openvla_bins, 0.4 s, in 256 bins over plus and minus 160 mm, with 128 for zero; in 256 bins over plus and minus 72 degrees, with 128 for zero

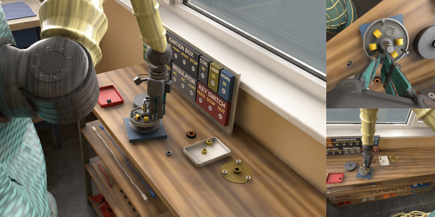R -22 10 1444, -3 84 55, 30 -52 80, 14. Base. Camera 898, 2 -84 -55

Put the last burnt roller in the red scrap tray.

126 91 107 128 121 124 27 128 128 128
